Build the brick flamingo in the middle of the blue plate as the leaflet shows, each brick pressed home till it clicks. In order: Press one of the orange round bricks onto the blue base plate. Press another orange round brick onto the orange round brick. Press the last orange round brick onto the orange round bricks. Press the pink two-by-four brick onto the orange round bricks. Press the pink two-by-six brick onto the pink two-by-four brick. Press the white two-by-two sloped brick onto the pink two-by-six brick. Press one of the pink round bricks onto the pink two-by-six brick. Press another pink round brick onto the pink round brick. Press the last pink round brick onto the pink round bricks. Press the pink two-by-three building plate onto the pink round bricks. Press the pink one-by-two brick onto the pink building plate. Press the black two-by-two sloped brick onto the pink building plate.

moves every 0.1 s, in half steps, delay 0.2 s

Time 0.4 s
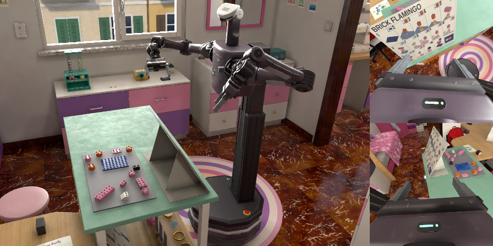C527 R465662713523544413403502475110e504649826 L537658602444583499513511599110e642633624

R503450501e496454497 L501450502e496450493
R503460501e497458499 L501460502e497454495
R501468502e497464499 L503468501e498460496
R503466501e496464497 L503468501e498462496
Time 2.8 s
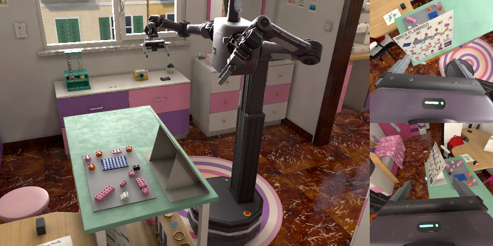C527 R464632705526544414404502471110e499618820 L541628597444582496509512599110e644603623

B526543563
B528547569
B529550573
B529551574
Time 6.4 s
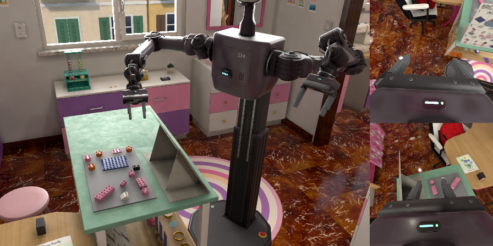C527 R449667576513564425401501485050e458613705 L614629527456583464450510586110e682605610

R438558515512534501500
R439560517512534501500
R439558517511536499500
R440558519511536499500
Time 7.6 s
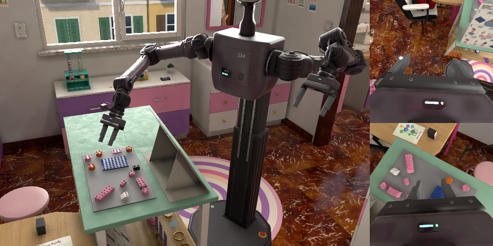C527 R408705585466582453420501560050e454629691 L614629527456582464450510586110e682605610

R448562517510534493500
R449562516508534494500
R455562517506532494500
R458560515504526495500
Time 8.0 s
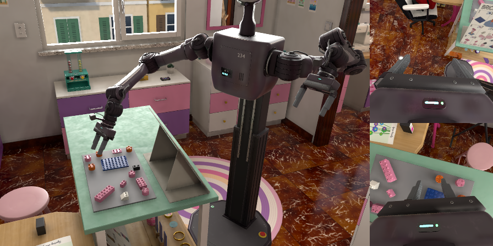C527 R396719588461587469438500578050e454637679 L614629527456582464450510586110e682605610

R474550511503516496500
R489534506
R496518505
hold
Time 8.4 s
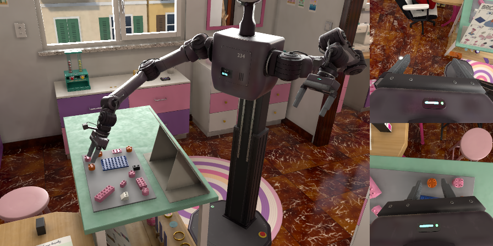C527 R390729590460588476449500586050e455642670 L614629527456582464450510586110e682605610

hold
hold
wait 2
R499504503
R498504505
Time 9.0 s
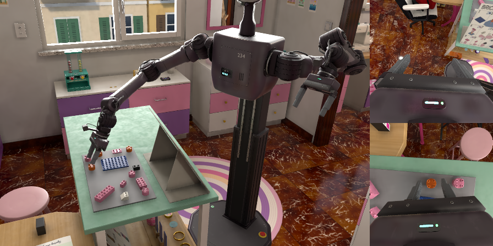C527 R390730590460588476448500586050e455642670 L614629527456582464450510586110e682605610

R500504504
hold
hold
R499522503
R501540502
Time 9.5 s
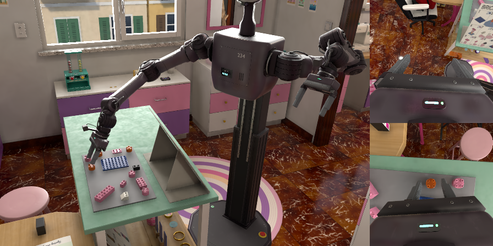C527 R390730591460588476448500586050e455642670 L614629527456582464450510586110e682605610

R503544501
R500536500
R499522503
hold
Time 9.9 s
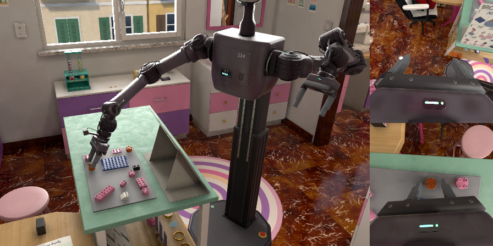C527 R390736590460588476448500586050e457644667 L614629527456582464450510586110e682605610

hold
R500502504498502501470
hold
R499502503500500500500
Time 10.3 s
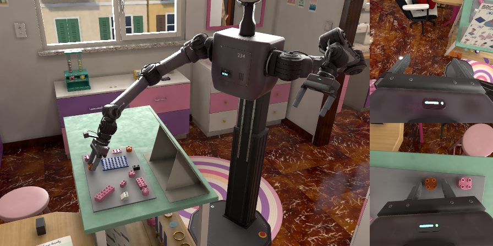C527 R390739590460588476448500586050e457645666 L614629527456582464450510586110e682605610

hold
hold
hold
hold
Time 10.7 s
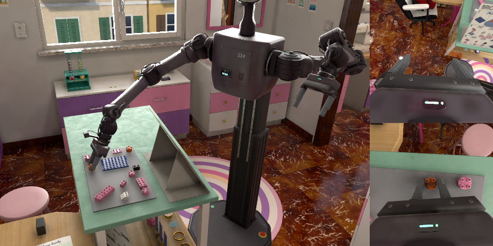C527 R390739590459588476449500586030e457645666 L614629527456582464450510586110e682605610

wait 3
R505480504
R514458509500502500500
R536458521499510498500
R561470533499516498500
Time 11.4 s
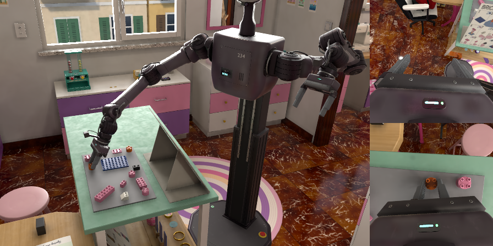C527 R391737590459588476449500586030e457645667 L614629527456582464450510586110e682605610

R574486540500518500500
R576498541500518500500
R568506538499516498500
R555512532499514498500
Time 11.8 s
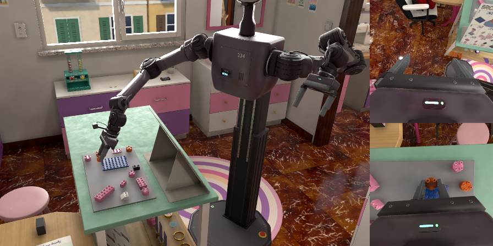C527 R405729597457588481459500591030e457641683 L614629527456582464450510586110e682605610

R535516520e501506493
R519518510
R507514505
R503510505
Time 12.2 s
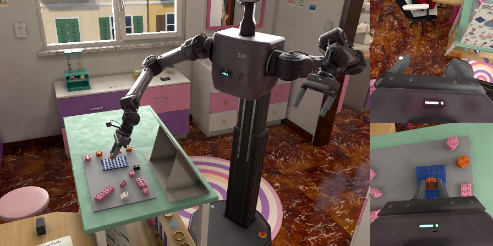C527 R415731603456588484467501594030e458640688 L614629527456582464450510586110e682605610

hold
hold
hold
R499514503
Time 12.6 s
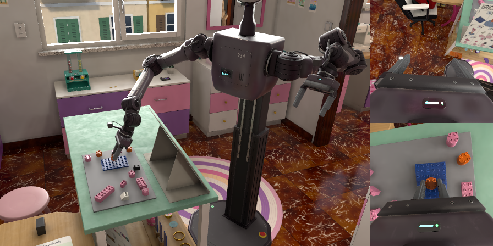C527 R416732603456588484467501594030e458640688 L614629527456582464450510586110e682605610

R499524503502498499500
R501522502
R501512502
hold
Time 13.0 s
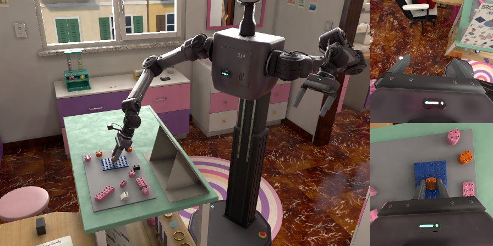C527 R416735603456589484466500594030e458642686 L614629527456582464450510586110e682605610

R500504504
hold
R497504504
hold
hold
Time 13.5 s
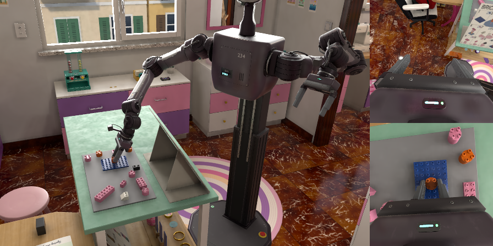C527 R416736603456589484466500594030e458642686 L614629527456582464450510586110e682605610

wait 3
R501500502
R500500500498502501500
hold
hold
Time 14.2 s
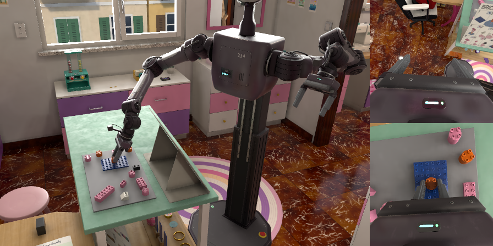C527 R416736603456588484466500594030e458642686 L614629527456582464450510586110e682605610

hold
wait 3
R500506504500498500500
R500508504
R500510504502500499500
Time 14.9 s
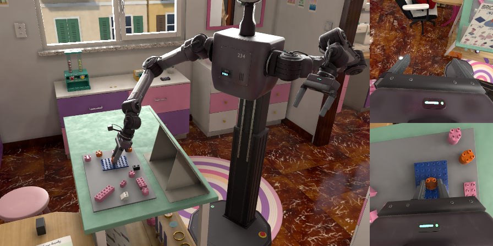C527 R416736602456588484466500594030e458642686 L614629527456582464450510586110e682605610

R502512504
R503512505501500497500
R503516505
R504518507
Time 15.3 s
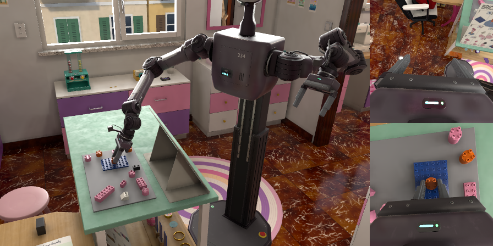C527 R416736603456588484466500594030e458642686 L614629527456582464450510586110e682605610

R504518507
R504518507
hold
hold
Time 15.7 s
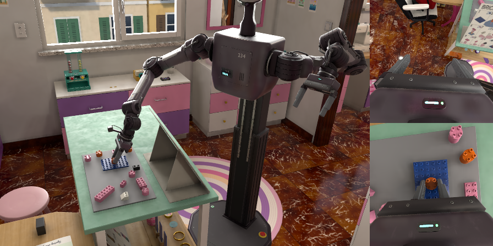C527 R416737603456588484466500594030e458642686 L614629527456582464450510586110e682605610

hold
R501512506
R501508506501500497514
R500504504
R500502504500500500500
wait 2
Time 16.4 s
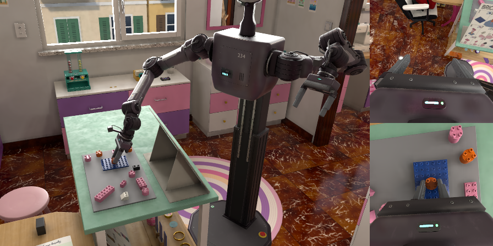C527 R416737603456588484466500594030e458642686 L613629527456582464450510586110e682605610

hold
hold
hold
hold
hold
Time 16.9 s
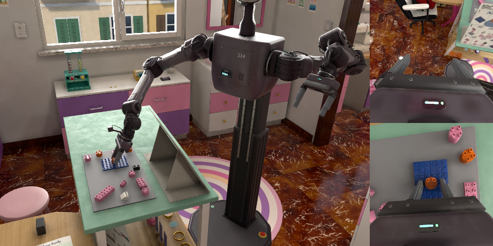C527 R416737603456588484466500594044e458642686 L614629527456582464450510586110e682605610

R495480507500498500506
R486458512500496500500
R465456528501490497500
R447468544500482496500
R433480554501478497500
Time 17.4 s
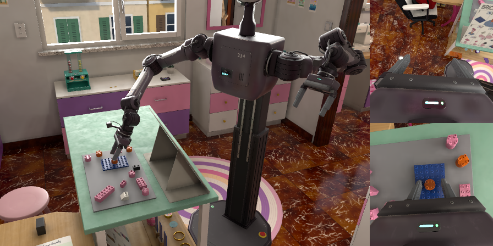C527 R412730605457589483462500592050e457638690 L614629527456582464450510586110e682605610

R432490555503478496500
R436500550503480496500
R444508544501482497500
R464518531501486497500
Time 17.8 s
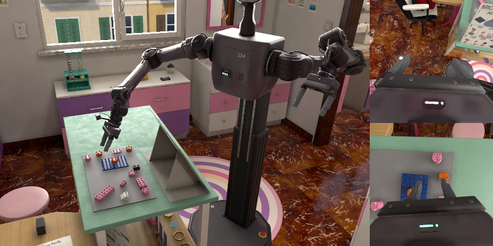C527 R398726616463590477447500585050e456632694 L613629527456582464450510586110e682605610

R482522517
R493516508500498500500
hold
hold
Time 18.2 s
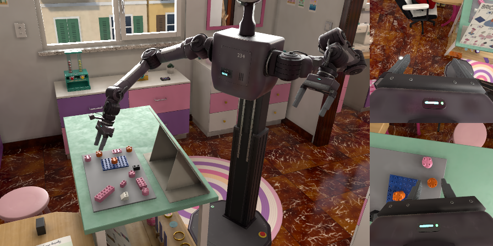C527 R392730620466591475442500581050e456632693 L613629527456583464450510586110e682605610

hold
R497518504
R496532505500498500500
R499536503
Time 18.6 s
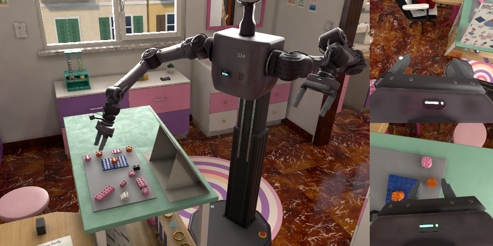C527 R392731621465591476442500581050e456633692 L614629527456582464450510586110e682605610

R497534504
R499532503
R499526503
hold
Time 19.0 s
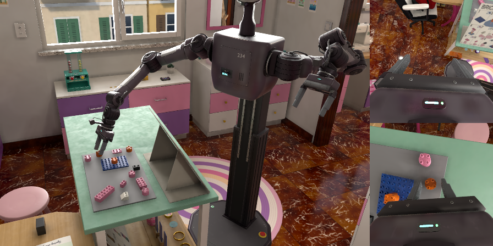C527 R392738621466591475441500581050e457637689 L613629527456582464450510586110e682605610

R499506503
hold
R499504503500500500470
hold
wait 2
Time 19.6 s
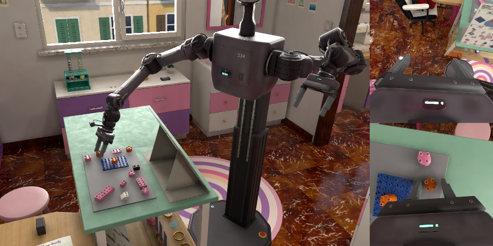C527 R392739621466591475441499581050e457638689 L614629527456582464450510586110e682605610

hold
hold
hold
hold
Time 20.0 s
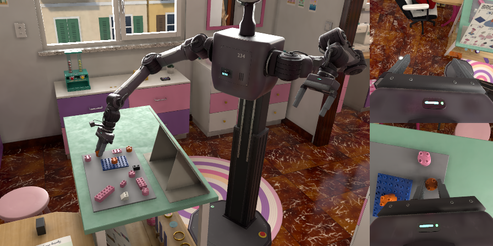C527 R392739621466591475441499581030e457638689 L614629527456582464450510586110e682605610

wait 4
R506476499499504498500
R516452492499510498500
R533452478500520500500
R549466465500530500500
R557478458500536500500
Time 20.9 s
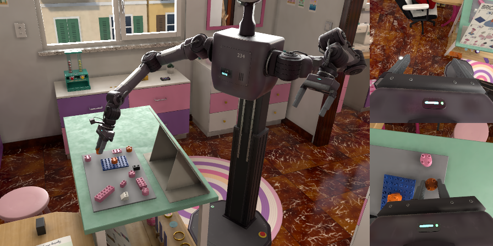C527 R394732619464591477446500584030e457634692 L613629527456582464450510586110e682605610

R560486454500536500500
R560492454500536500500
R555496459500532500500
R541506471500520500500
